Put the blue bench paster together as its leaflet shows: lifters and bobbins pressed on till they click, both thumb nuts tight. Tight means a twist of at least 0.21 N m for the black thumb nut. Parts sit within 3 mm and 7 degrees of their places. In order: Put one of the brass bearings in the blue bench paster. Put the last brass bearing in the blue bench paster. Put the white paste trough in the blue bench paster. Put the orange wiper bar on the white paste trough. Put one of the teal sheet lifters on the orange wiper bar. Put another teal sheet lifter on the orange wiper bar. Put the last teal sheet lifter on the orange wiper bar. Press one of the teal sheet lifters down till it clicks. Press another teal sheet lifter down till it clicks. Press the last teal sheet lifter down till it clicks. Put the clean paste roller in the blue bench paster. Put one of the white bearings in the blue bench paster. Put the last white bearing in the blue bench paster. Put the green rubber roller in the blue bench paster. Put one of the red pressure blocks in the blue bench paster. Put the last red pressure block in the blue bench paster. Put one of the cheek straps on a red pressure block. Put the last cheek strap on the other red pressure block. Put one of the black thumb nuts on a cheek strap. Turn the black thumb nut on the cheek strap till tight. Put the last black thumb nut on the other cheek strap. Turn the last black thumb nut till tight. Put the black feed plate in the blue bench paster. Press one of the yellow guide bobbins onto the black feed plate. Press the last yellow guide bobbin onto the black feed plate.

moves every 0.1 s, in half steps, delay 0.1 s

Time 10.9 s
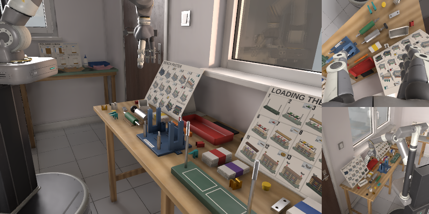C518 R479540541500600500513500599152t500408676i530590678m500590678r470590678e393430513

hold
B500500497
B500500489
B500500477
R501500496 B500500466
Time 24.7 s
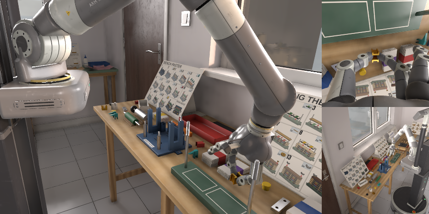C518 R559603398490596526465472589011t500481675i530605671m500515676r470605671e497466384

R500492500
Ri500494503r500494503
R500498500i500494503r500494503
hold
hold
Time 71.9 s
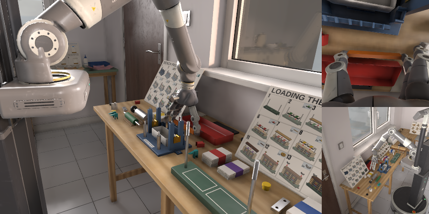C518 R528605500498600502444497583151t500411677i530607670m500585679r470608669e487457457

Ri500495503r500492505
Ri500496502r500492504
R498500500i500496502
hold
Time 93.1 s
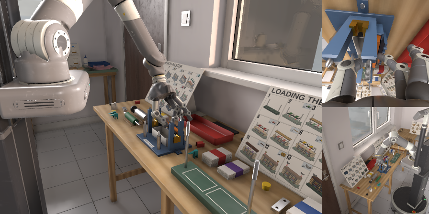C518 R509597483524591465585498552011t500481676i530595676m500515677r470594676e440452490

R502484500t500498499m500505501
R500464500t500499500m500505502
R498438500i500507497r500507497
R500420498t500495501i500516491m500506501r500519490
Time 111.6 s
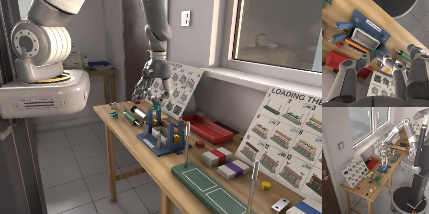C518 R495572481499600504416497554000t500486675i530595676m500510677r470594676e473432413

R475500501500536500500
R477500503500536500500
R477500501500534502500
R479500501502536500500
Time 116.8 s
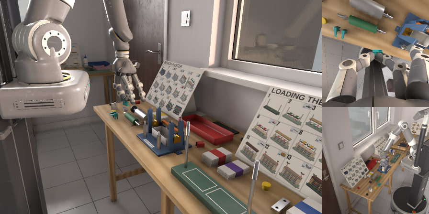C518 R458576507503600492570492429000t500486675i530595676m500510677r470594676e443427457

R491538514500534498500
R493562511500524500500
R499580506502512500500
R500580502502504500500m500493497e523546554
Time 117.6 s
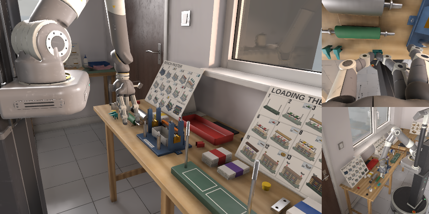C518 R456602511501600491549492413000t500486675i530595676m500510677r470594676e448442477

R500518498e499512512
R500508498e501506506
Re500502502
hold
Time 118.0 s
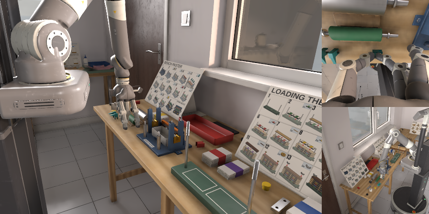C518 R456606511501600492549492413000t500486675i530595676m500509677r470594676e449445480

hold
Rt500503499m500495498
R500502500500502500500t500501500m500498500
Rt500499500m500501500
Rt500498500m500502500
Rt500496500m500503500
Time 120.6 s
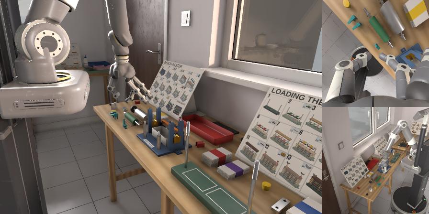C518 R456579511498599511599504484020t500477676i530625657m500520678r470622659e452427450

R502500500514444503500e563516459
R500502498511444505500
R502500498511444505500
R502500500511444507500
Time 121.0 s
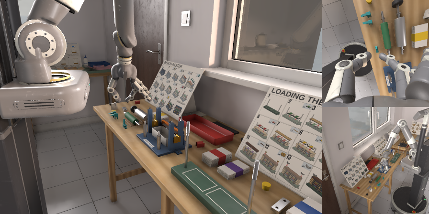C518 R456579511488598518594505534020t500477676i530625657m500520678r470622659e468432439

R502500500511444507500
R504502501509444506500
R502502500508442508500
R502502502506442510500
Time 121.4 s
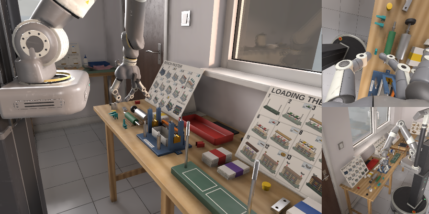C518 R456579511477596518574505567020t500477676i530625657m500520678r470622659e479439433

R502500502505446507500
R500500500503468505500
hold
hold
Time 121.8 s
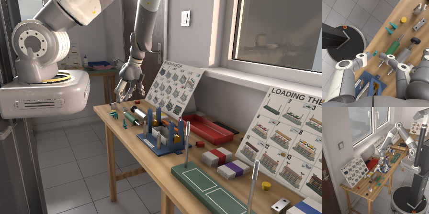C518 R456579511467594511544505590020t500477676i530625657m500520678r470622659e490449430

R500500500500500500500
hold
R500500500500496500500
R502500502502476502500
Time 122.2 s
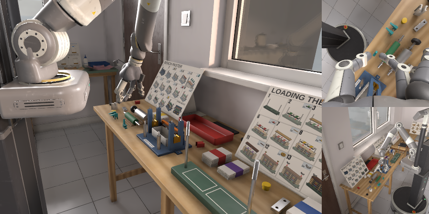C518 R456579511466594511543505590020t500477676i530625657m500520678r470622659e490449430

R501500504503454507500
R502502502502444509500
R500502502500442508500e526548528
R499500504499442506500
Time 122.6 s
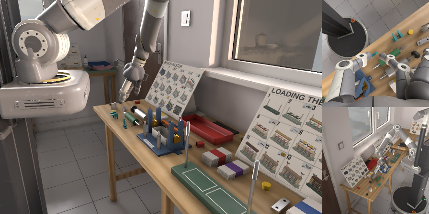C518 R456579511459591498504504600020t500477676i530625657m500520678r470622659e497459433

R499500504497442505500
R499500504496440507500
R499502504494442507500
R499502504492442506500
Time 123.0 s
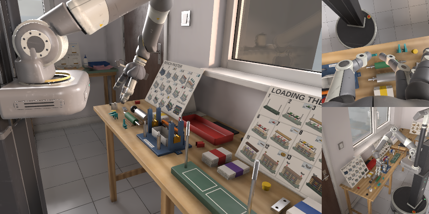C518 R456579511459589480464505593020t500477676i530625657m500520678r470622659e498464441

R497500505492442506500e485522566
R497500505492442506500
R497502503490442506500
R495502503490442506500
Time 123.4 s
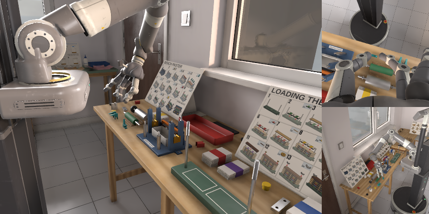C518 R456579512468585458427506568020t500477676i530625657m500520678r470622659e494469456

R495502503491444504500
R498502502489444504500
R495504503488442506500e460508559
R495506503490442506500
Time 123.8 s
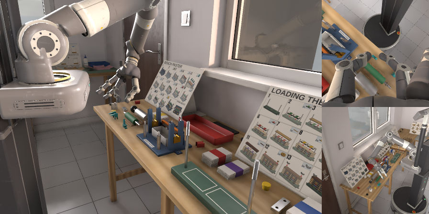C518 R455579512487580442405506530020t500477676i530625657m500520678r470622659e486470470

R496508501490442506500
R496508499491446504500
R496510501491452504500
R496510499493458505500
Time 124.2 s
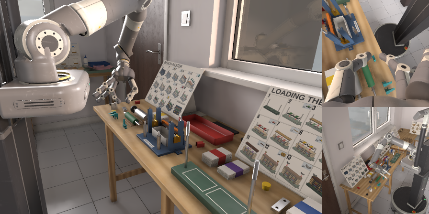C518 R455581512509576435401501487020t500477676i530625657m500520678r470622659e477471481

R498514500495462503500e477504521
R498522500495464503500e481512520
R496532499495468503500
R496544499498480502500
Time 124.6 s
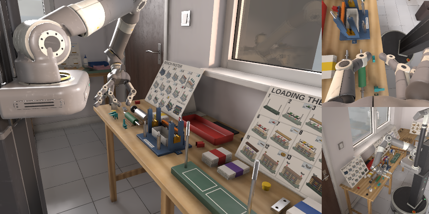C518 R455585512525573437409496459020t500477676i530625657m500520678r470622659e471472486

R498552500
R502544500500500500500
R502528500
R498512500
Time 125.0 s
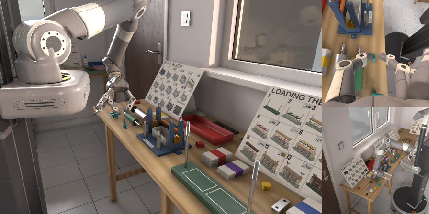C518 R455595512529572437411495454020t500477676i530625657m500520678r470622659e470478491

R498504500
hold
hold
hold
R500514500
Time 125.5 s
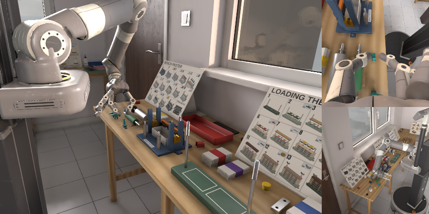C518 R455596512529573438411496454020t500477676i530625657m500520678r470622659e470480491

R500530502
R500536502e504534511
R500536500
R502530500500498502500
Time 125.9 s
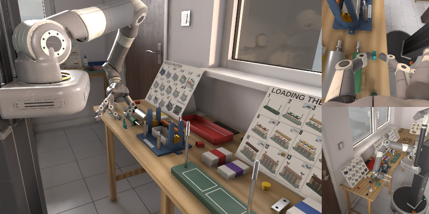C518 R454603513529573437411495454020t500477676i530625657m500520678r470622659e470484493

R500520500t500505500m500495500r500503497
R500510500500500500500m500494500
R500502500t500506500m500494500
Rt500506500m500494500r500503497
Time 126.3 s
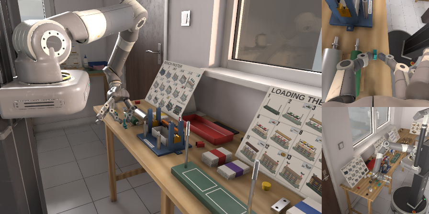C518 R455607513529572437411495454012t500480676i530625657m500516679r470622660e470488494

Rt500505500m500494500
Rt500505500m500494500
Rt500504498i500499501m500494497r500503497
Rt500510495i500494505m500483491r500500499
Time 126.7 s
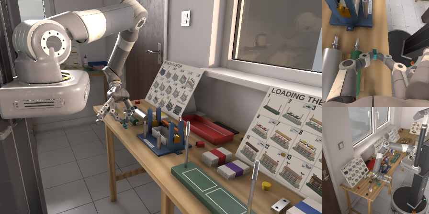C518 R455606513529572437411495454005t500484677i530625657m500512679r470621660e470488494

Rt500517491i500493506m500474485r500496503
Rt500518491i500493506m500472485r500494505
Ri500492506r500494504
R500492500i500492506r500496503
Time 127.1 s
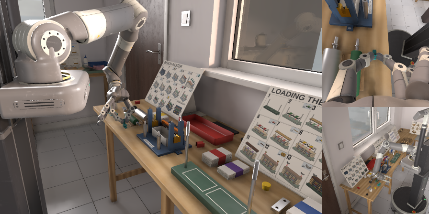C518 R455606513529572437411495454002t500486675i530617663m500511678r470613667e470488494

R500482500i500492506r500496502
R500474498i500492505r500494504
R500470498i500492505r500496503
R500474500i500492505r500494503
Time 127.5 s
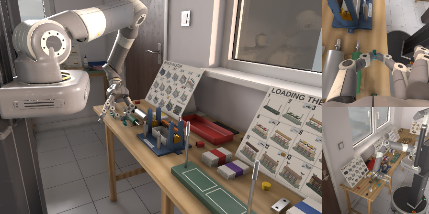C518 R455602513529573437412495454002t500486675i530608670m500511678r470608670e470485493

R500484500i500492504r500497501
R500492498
Ri500496502r500496502
Ri500495502r500494503
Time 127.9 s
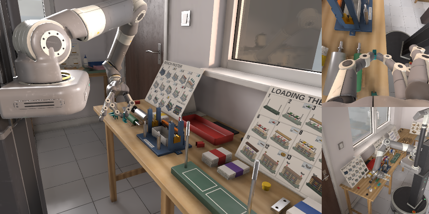C518 R455599513529573437412495454002t500486675i530599674m500511678r470604672e470482492

R500500500
R500496500t500515493m500475487r500495502
R500480500t500512495m500480491r500496502
R502464502502502500500t500509496m500484493e505476487
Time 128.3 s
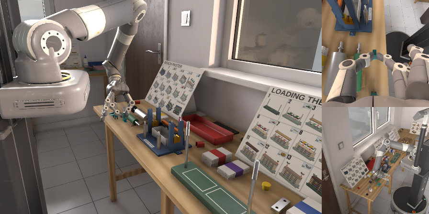C518 R455598513529572437411495454002t500486675i530595676m500511678r470597675e470482492

R503458515510506500500t500507497m500487494r500498501e514470476
R506460530521512499500t500506498m500489495e519466469
R508470539527516498500t500506498m500490496
R509482541529518498500t500505498m500491496
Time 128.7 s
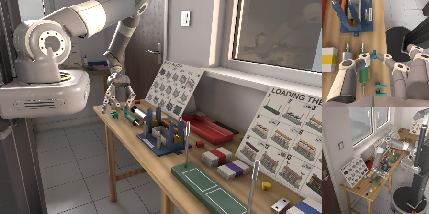C518 R456589519524581446408502461003t500485676i530595676m500511678r470594677e473473486

R509490543531520499500t500505498i500501500m500492497r500501499
R508492545533520499500i500502499m500493497r500503499
R509496543533518499500i500504498r500504498
R509498543533518499500t500504498i500504498r500505498e532498466
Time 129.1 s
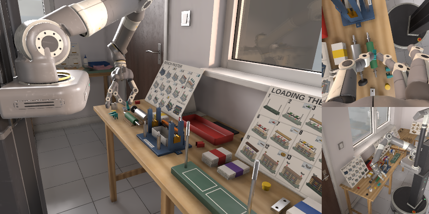C518 R457588528519590461404510475003t500485676i530596676m500512678r470596676e477471481

R507498543533518501500t500504499i500505498r500504498
R507498543533518501500i500504498r500504498
R506498544533518499500i500503498m500493498r500504498
R507498543531518499500i500502498m500494498r500503498
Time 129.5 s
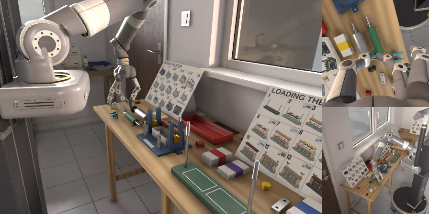C518 R459587538516597482401514492004t500485676i530601673m500512678r470601674e483470474

R509500543531520499500i500502499
R507500543533518499500i500502499r500502499e522506476
R507500543533518499500i500502499m500493497r500502499
R507500543533518499500
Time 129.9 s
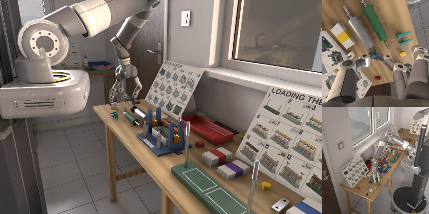C518 R460587549516599503402515510004t500485676i530604672m500512678r470604672e487471469

R507500543533518499500
R507500543533518497500
R507502543533518497500e512512492
R507504543533518499500
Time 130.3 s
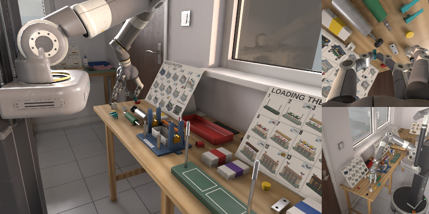C518 R462587559519595525405512528004t500485676i530604671m500512678r470605671e489472467

R507506543533518499500
R506506544533518497500
R504508544531518497500
R504514544531518497500e509542514
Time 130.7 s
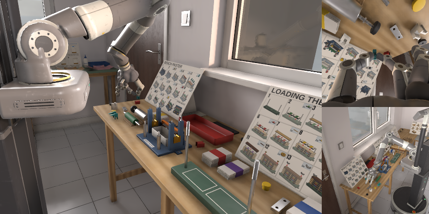C518 R464588569525586544410503544004t500485676i530604671m500512678r470605671e491476467

R506524544533518497500e508556520
R505536540531516499500
R503554525519510498500
R500564508509504498500
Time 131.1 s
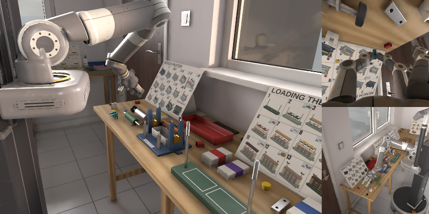C518 R465594579532575558417493555004t500485676i530605671m500512678r470605671e492486472

R500560500
R500546498
R500532500
R500520500
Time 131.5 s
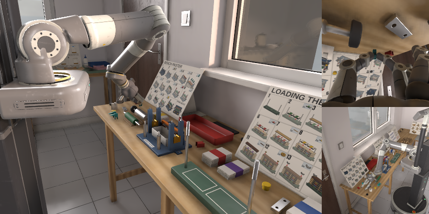C518 R465606580533573559417492556004t500485676i530605671m500512678r470605671e492496476

R500510498
hold
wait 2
Rt500502499m500497499
Rt500499500m500499500
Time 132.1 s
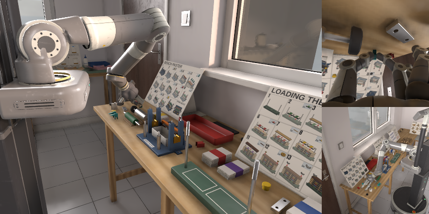C518 R465608579533573559417492556004t500485676i530605671m500512678r470605671e492498476

Rt500498500m500501500
Rt500497500m500503500
Rt500496500m500504500
Rt500494500i500506497m500508500r500506497
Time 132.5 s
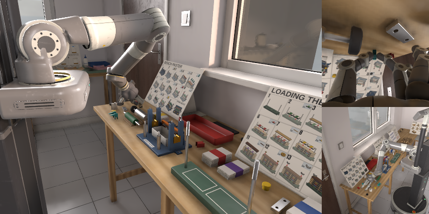C518 R465608579533573559417492556008t500482676i530605671m500514679r470605671e492498476

Ri500512492m500506500r500513492
R500496500t500497500i500514491r500514490
R498480500i500513491e503492495
R500464500i500509493r500508493
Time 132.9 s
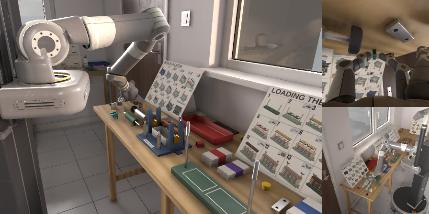C518 R465607579533573559417493556019t500477676i530618663m500520679r470617664e492498476

R502458502498496500500r500506495
R505460507494490501500i500503497
R509472516487482503500r500502498
R513488523483474502500t500497500i500503497m500503500
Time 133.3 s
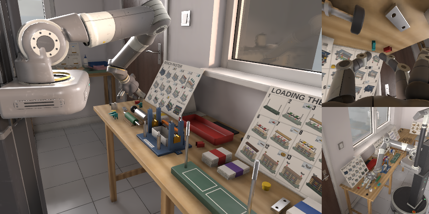C518 R465598581530576558414494551020t500477676i530622659m500520679r470624657e492492474

R513496525481470504500t500489500i500504496m500512500
R513496525480468506500t500483500m500517500r500501499e498490498
R513494525481468504500e495496505
R513496525481470504500
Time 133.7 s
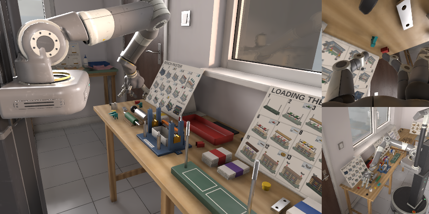C518 R468598586515584552405498530043t500466676i530622660m500533679r470624657e492488473

R509498525481472504500e485502519
R509498523481472504500e485508521
R508496518481470502500e489520520
R507498516481468502500e489528522
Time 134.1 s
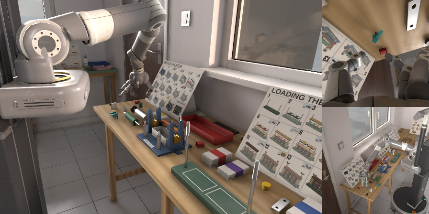C518 R470597591503591541400499509054t500460676i530622660m500538679r470625657e489488477

R506498512482468500500e484526527
R502498509480470498500e477522530
R501496506480470496500e474524533
R500498502480468496500
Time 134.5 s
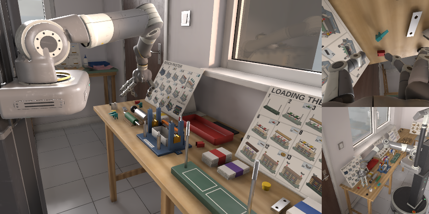C518 R471596594495596526401499484054t500460676i530622660m500538679r470625657e485494483

R500498498481468494500
R497498495483470492500
R494500490484470490500
R495498487482470490500
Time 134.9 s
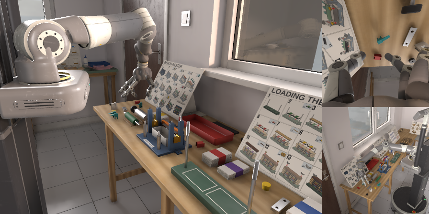C518 R470596592495599510409500458054t500460676i530622660m500538679r470625657e477497491

R493498484482470490500
R491498484482470488500
R492500482482470488500
R490498481484470488500
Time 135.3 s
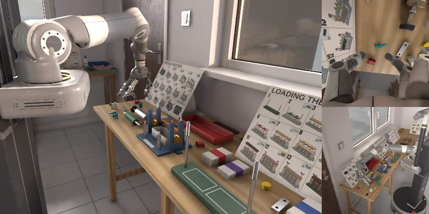C518 R469596588503600496422500438054t500460676i530622660m500538679r470625657e469496497

R492500482484470488500
R492500480482470488500
R491506486486478491500
R494510492491486494500
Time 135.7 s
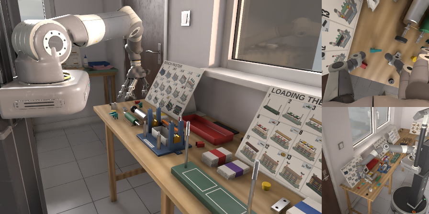C518 R467596584512598487437497422054t500460676i530622660m500538679r470625657e463495500

R499508494
hold
R500500498
hold
hold
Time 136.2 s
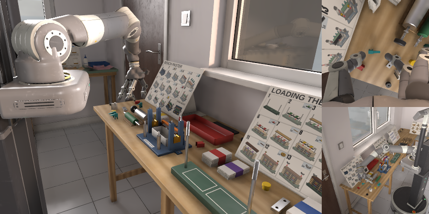C518 R467598583514598485439497421054t500460676i530622660m500538679r470625657e462496501

R502514500500496500500
R502530500498494500500
R502538500498496500500
R502538500500498500500
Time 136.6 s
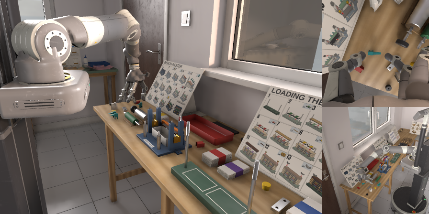C518 R467602583514598485441496419054t500460676i530622660m500538679r470625657e461498502

R502530498
R500520500t500505500i500503497m500495500e504518499
R498510500t500513500m500487500
Rt500504499i500502498m500495499r500499501
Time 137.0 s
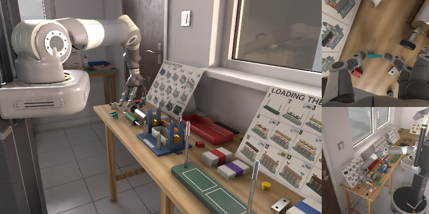C518 R467608583514598485442496419046t500464676i530621660m500533679r470625657e461504502

Rt500503499i500504497m500497499r500501500
Rt500502499m500496499
Rt500506499i500501499m500491498r500496504
Rt500507499i500495504m500490498r500492507
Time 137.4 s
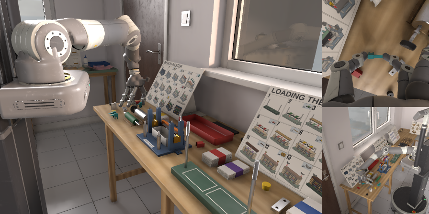C518 R467608583515598485442496419039t500467676i530624658m500529678r470624658e461504502

Ri500493506m500492498r500491507
Ri500492506r500493506
Rt500504499i500492506m500495499r500495503
R500500500t500503500i500492506m500497500r500498501
